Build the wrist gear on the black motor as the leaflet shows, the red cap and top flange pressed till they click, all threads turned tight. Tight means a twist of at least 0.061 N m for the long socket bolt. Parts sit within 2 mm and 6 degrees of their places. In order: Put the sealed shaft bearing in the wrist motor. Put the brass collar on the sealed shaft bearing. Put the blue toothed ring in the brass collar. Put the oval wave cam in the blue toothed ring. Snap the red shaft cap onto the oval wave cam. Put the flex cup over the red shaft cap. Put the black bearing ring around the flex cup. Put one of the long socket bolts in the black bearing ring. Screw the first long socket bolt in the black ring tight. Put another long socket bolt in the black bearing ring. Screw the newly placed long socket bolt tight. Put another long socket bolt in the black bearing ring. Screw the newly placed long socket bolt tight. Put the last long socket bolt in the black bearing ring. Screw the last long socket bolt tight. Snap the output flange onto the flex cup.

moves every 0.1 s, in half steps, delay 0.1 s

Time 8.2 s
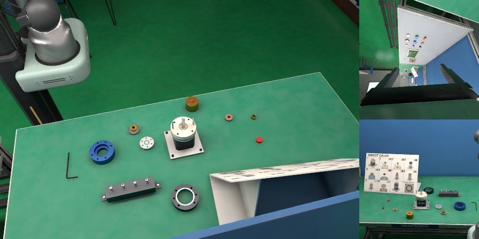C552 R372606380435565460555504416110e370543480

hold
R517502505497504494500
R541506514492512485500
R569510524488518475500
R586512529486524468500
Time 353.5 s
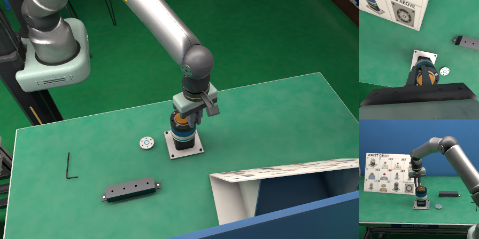C552 R510671380500600500419500441012e447574433

R504500504500388500500
R503500506500388500500
R502498507500398500500e479500475
R502500504500436500500
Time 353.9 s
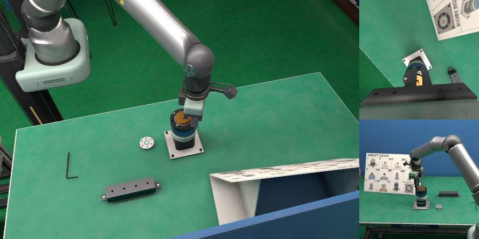C552 R511671381500600500491500400012e444574428

R500500500500486500488
R501500499500546500500
R498500496500592500500
R497500494500608500500
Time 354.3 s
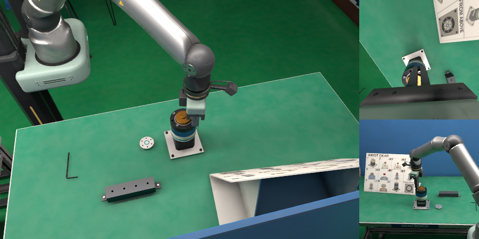C552 R511671381500600500484500401007e443574427

R497500494500610500500
R496500496500612500500
R494500497500604500500
R496500499500564500500
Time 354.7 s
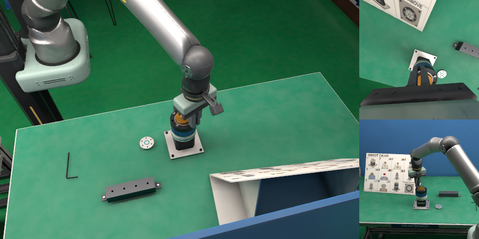C552 R510671380500600500415500447007e447574432

R499500501500514500510
R503500503500454500505
R504498501500408500500
R503498503500392500500
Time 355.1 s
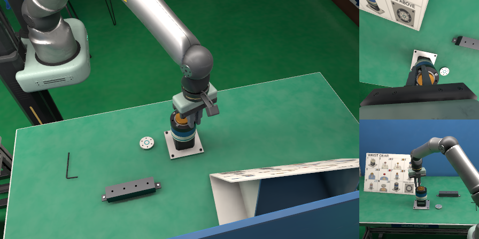C552 R510671380500600500419500441012e447574433

R503500506500390500500
R504500507500390500500
R503500506500396500500
R500500503500436500500
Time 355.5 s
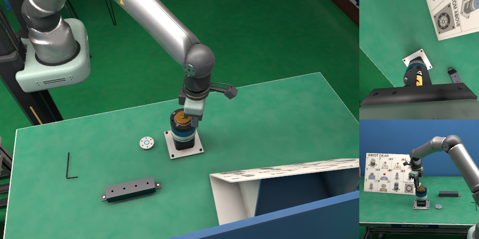C552 R511671381500600500491500400012e444574428

R499500501500480500500
hold
hold
R500500497500548500488
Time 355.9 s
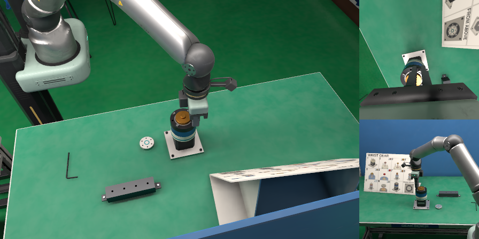C552 R511671382500600500510500400012e442574426

R500500494500596500500
R500500494500610500500
R497500494500610500500
R496500496500610500500e515500517
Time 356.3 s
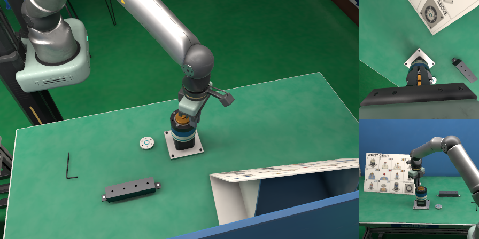C552 R510671380500600500444500417007e445574430

R496500496500604500500
R497500497500564500500
R500500500500514500510
R503500500500454500505
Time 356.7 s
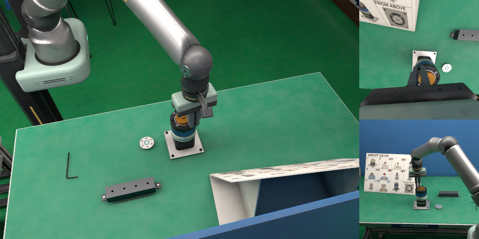C552 R510671380500600500407500463007e448574433

R506500503499408501500
R504500504499392501500
R504500507500390500500
R500500506500390500500
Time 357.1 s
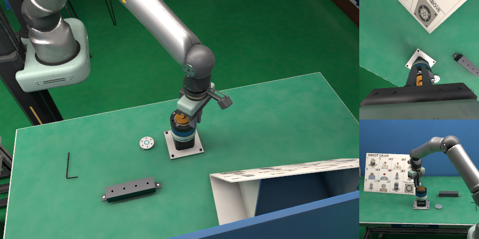C552 R511671381500600500451500413012e446574430

R500500506500396500500
R502500504500436500500
R500500500500486500488
R500500497500546500500
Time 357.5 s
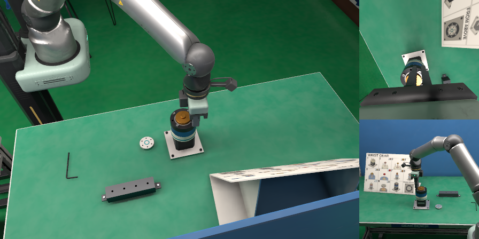C552 R511671382500600500509500400011e442573427

R498500496500592500500
R497500494500608500500
R497500494500610500500
R496500496500612500500
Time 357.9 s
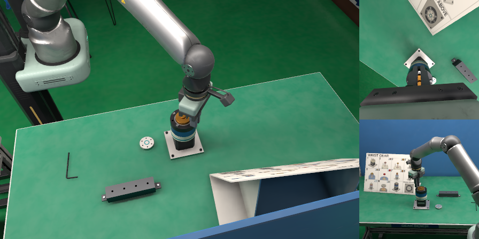C552 R511671380500600500445500417007e445574430

R494500497500604500500
R496500499500562500500
R500500500500512500510
R503500503500456500505
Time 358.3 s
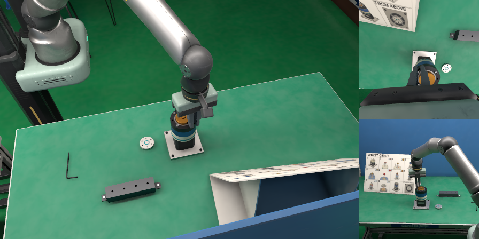C552 R510671380500600500407500462007e448574434

R504500504500410500500
R503500503500392500500e481500471
R504498504500388500500
R503498506500388500500
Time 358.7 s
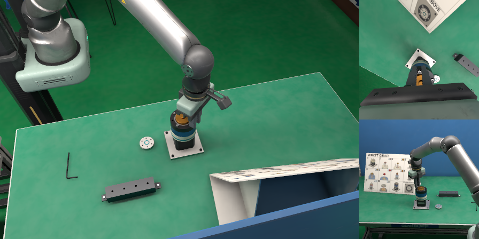C552 R511671380500600500451500413012e445574430

R502500507500398500500
R499500504500438500500
R500500500500486500488
R501500499500544500500
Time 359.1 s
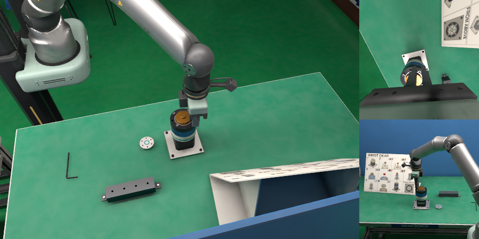C552 R511671382500600500509500400012e442574426

R500502494500592500500
R498502493500610500500
R497502494500610500500
R496500496500610500500
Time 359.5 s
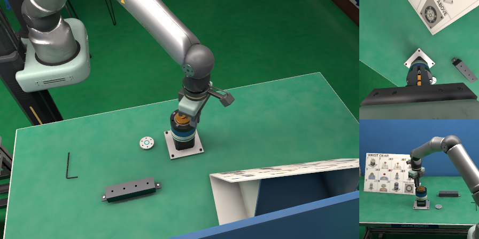C552 R510671380500600500444500417007e445574430

R496500496500604500500
R497500497500564500500
R500500500500512500510
R501500501500454500505
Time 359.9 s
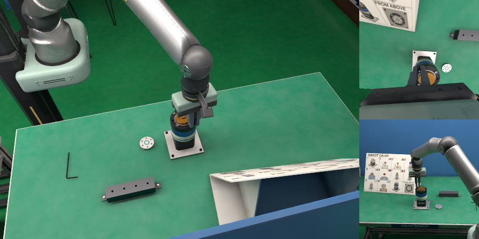C552 R510671380500600500407500463007e448574434

R506500503500410500500
R504500504500392500500
R503500506500388500500
R502500507500390500500
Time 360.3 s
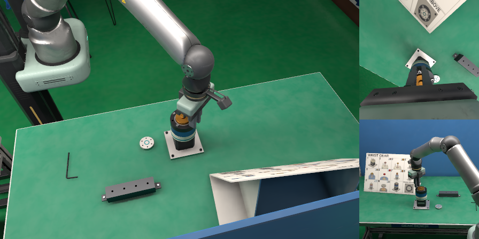C552 R511671381500600500451500413012e446574430

R502500507500398500500
R502500504500436500500
R500500500500486500488e494500492
R500500497500546500500
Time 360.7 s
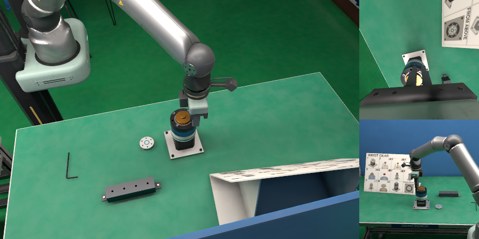C552 R511671381500600500508500400007e442574426

R498500496500592500500
R497500494500608500500
R496500496500612500500
R496500496500612500500
